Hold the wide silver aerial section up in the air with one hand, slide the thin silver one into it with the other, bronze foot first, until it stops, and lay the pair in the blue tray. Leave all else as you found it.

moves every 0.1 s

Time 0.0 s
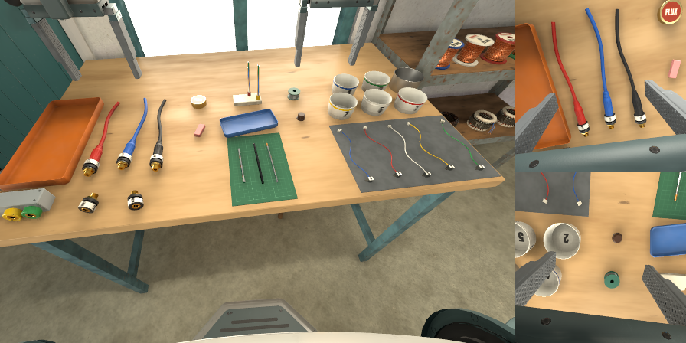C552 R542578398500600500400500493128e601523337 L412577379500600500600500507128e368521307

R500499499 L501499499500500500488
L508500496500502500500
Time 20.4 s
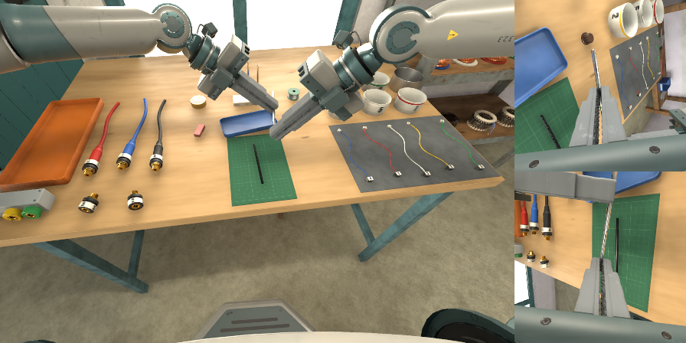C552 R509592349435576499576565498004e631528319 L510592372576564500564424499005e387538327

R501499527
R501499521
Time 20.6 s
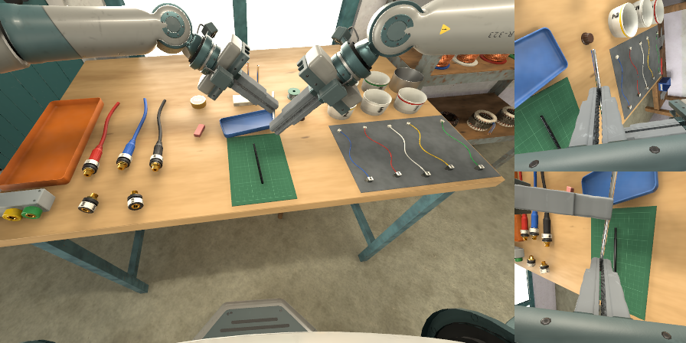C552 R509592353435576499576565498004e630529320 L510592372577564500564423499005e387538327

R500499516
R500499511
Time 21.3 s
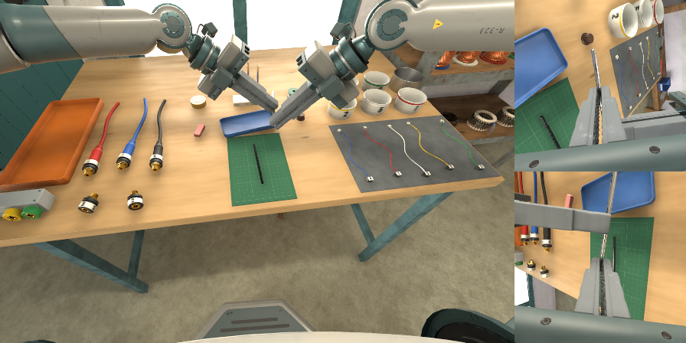C552 R509592357435576500576565498004e629530321 L510592372576564500564424499005e387538327

R500499495
hold
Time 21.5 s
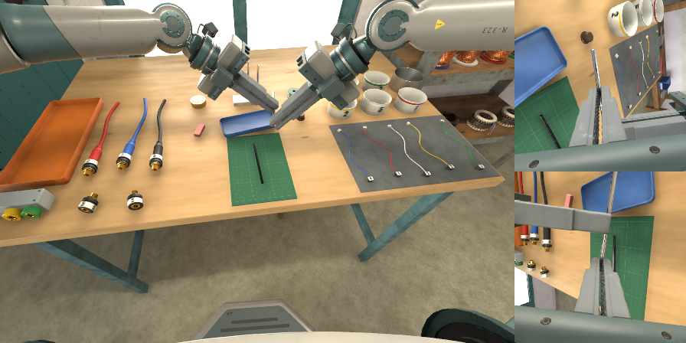C552 R509592356435576500576565497004e629529321 L510592372576564499564423499005e387538327

hold
hold
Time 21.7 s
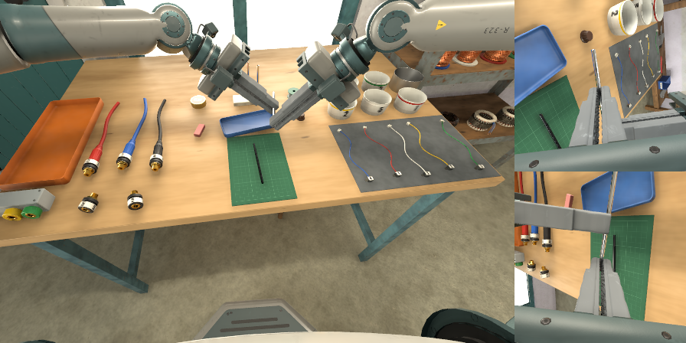C552 R509592356435576500576565497004e629529321 L510592371577564499564423499005e387538327

hold
R500500499500500500526
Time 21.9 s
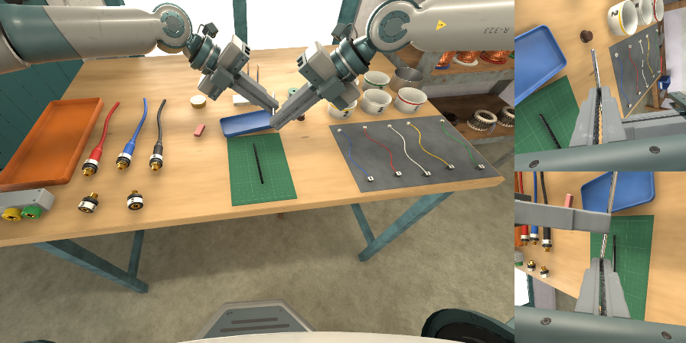C552 R509592356435576500576565497006e629529321 L510592371577564499564423499005e387538327

hold
R500499499
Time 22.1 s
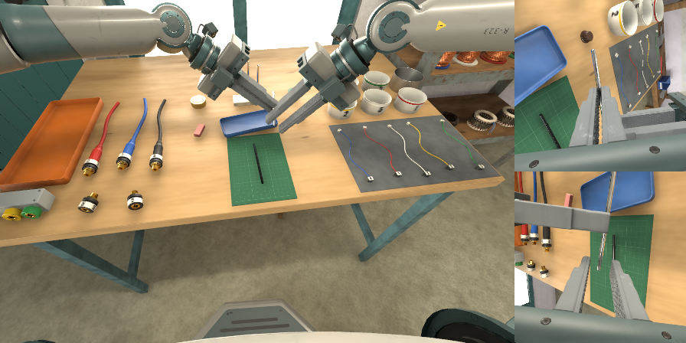C552 R509592356435576500576565497030e629529321 L510592371577564499564423499005e387538327

hold
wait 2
R504494496
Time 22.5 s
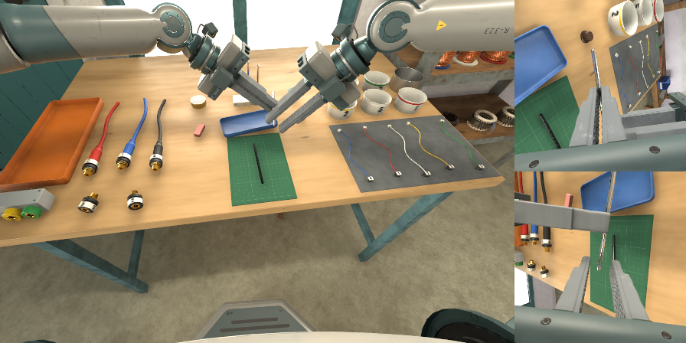C552 R509592356435576500576565497030e629529321 L510592371576564499564423499005e387538327

R508489492 L499499500500501501500
R513482488 L494501504501506504500
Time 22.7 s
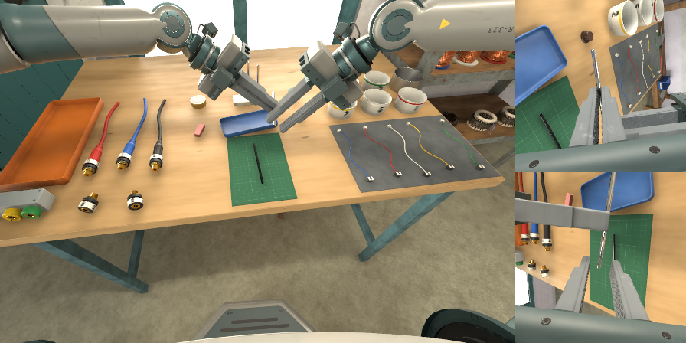C552 R510591355435576500576565497030e630528320 L510592371576565499565424499005e387538327

R516478484 L489502508501513509500
R518476481 L483504511502521514500
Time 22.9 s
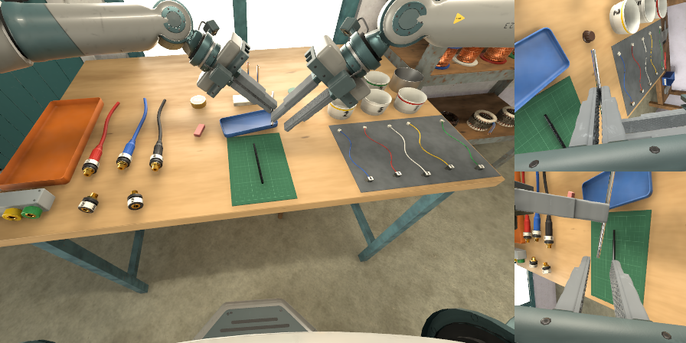C552 R512588353435576501576565497030e633528317 L509593373574567496567426496005e389539328

R518477480 L481505511504527519500
R515480481 L480507510506531522500e552486520
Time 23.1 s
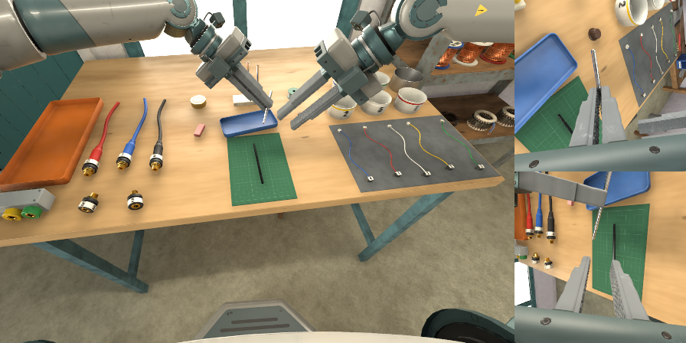C552 R515584350435576501576565497030e636527313 L506594375566574487572432485005e394539331

R511484484 L481508509509533523500e557482519
R507489489 L482508509511534523500e558480516
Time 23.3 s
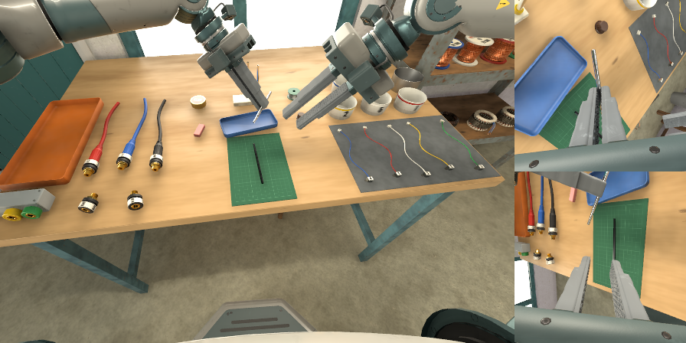C552 R517582347435576501576565497030e638526311 L503595376554582479576442469005e402536334

L482509509514535522500e555481513
L483510510516535521500
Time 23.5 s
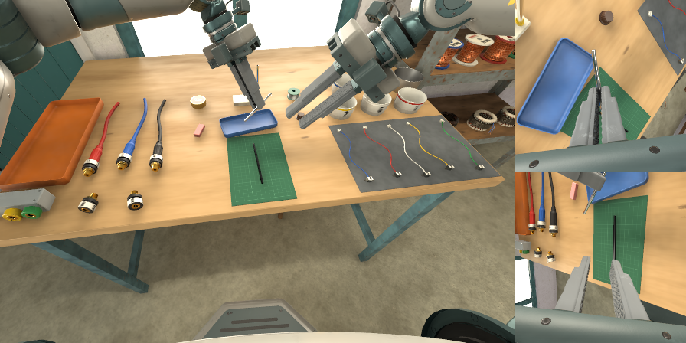C552 R518580346435576501576565497030e639526310 L500597378540589476574454451005e411533336

R499499498 L484510510518535520500
L485512510519535518500
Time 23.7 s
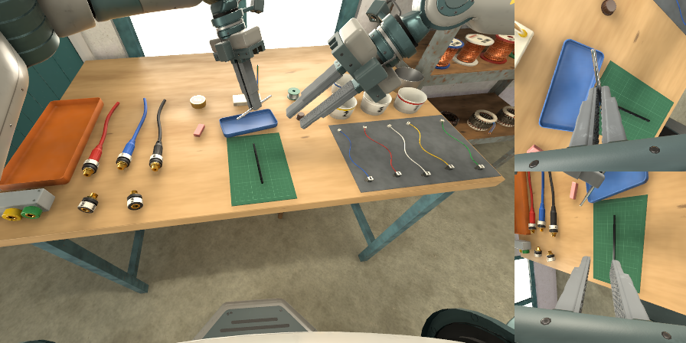C552 R519580346435576500576565497030e639526309 L498598380525594478567467434005e417530337

L486512511520535516500
L488514510520532513500e514489500
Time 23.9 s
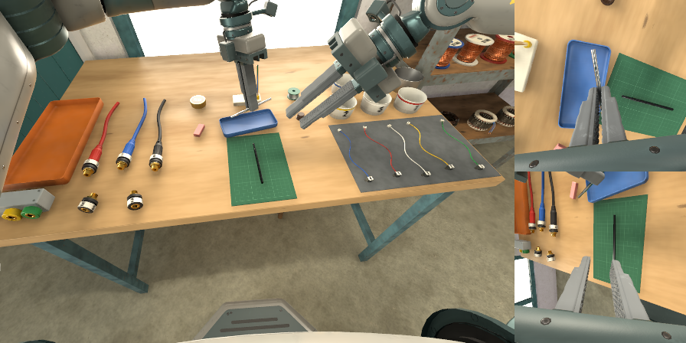C552 R518580346435576500576565497030e639526309 L496600381513598485555480419005e421528338

L491515509518528510500e507492499
L494516507513520506500e503498500
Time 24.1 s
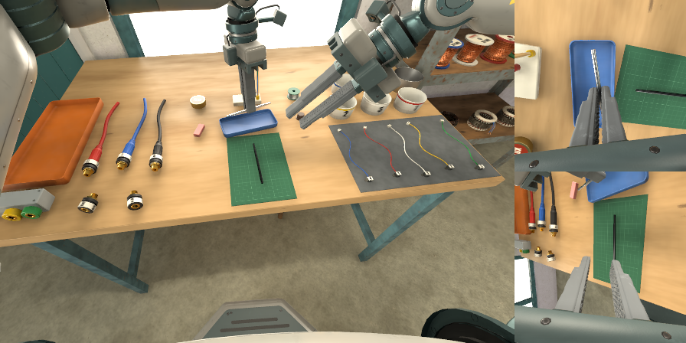C552 R518580346435576500576565497030e639526309 L494603383504600494542493409005e422526337

L496516504508512503500e500504501
L498512502
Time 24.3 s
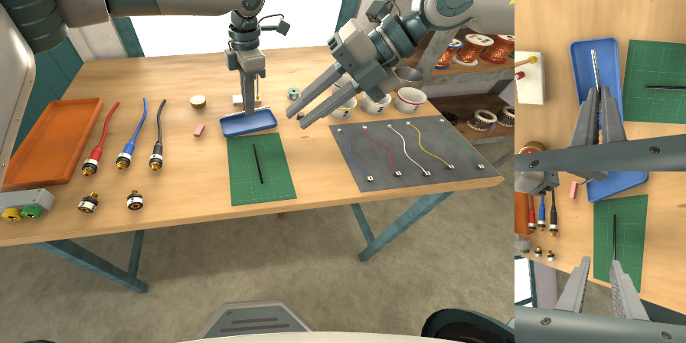C552 R518580346435576500576565497030e639526310 L493606384501600499534499406005e422526338

hold
L499502499501501500500
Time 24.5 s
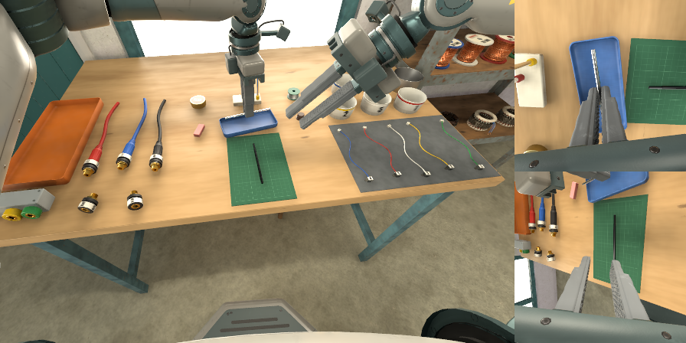C552 R518580346435576500576565497030e639526309 L493607384501600500532500405005e422527338

hold
hold
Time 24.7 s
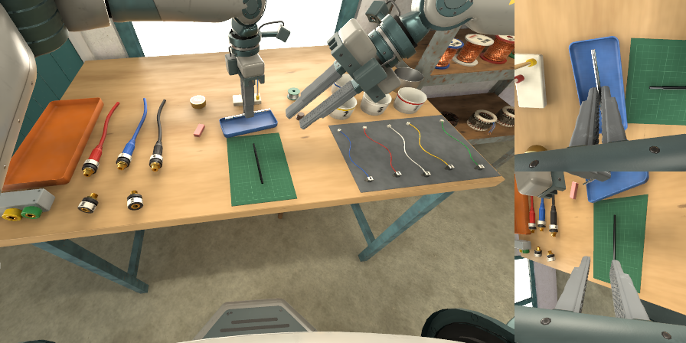C552 R518580346435576500576565497030e639526310 L493608384501600501532500405005e422527338

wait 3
R498499499
hold
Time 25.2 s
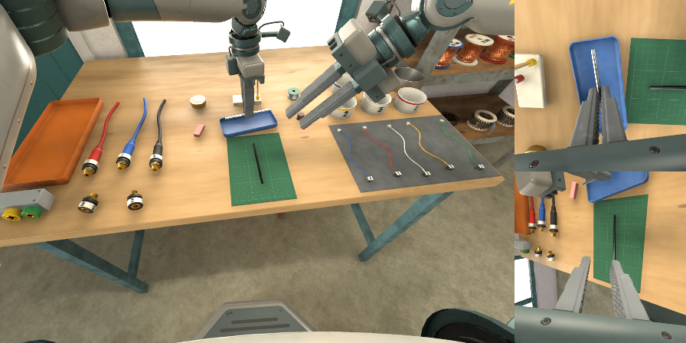C552 R518580346435576500576565497030e639526310 L493608384501600501532500405005e422527338

hold
L499509499
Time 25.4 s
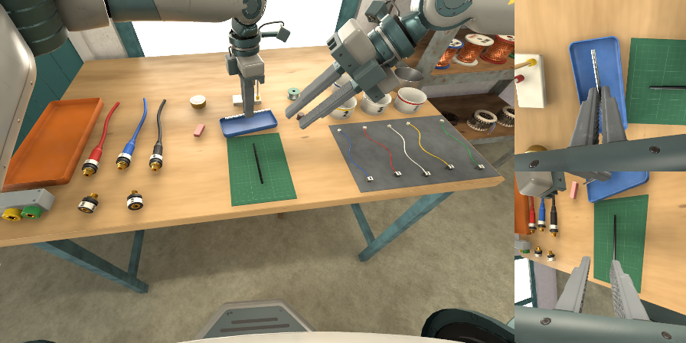C552 R518580346435576500576565497030e639526310 L493608384501600501532500405005e422527338

L499518499500499500500
L499522499
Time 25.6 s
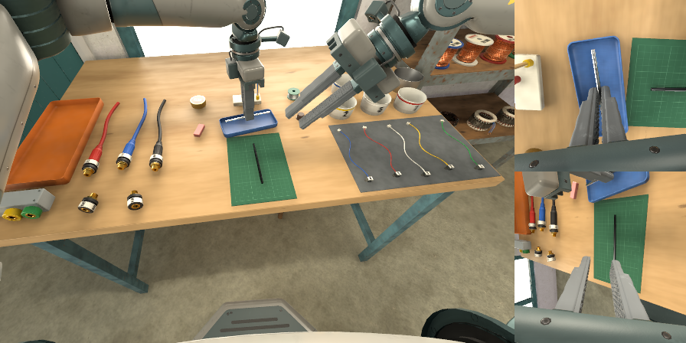C552 R518580346435576500576565497030e638526310 L493611384501600501532500405005e422528338

L499519499
L499513499
